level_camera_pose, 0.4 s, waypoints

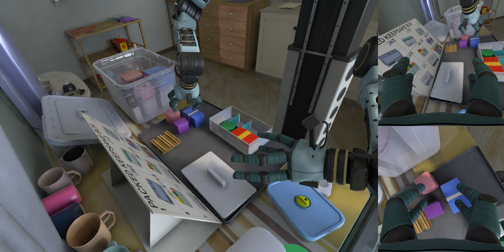R -69 418 643, -21 88 42, 97 14 20, 57, tips 19 -37 131, 19 37 131, -19 37 131, -19 -37 131. L 99 336 296, -80 28 54, 60 28 75, 112, tips 19 66 131, 19 -66 131, -19 -66 131, -19 66 131. Base. Camera 513, -8 63 77, 99 12 0
R483604411479588542597514520057t500500500i500500500m500500500r500500500 L525584324420528554560528575112t500500500i500500500m500500500r500500500 B500500500

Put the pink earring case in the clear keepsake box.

R469604417458578546576503565059r500499500 L525584324420527554560528575112
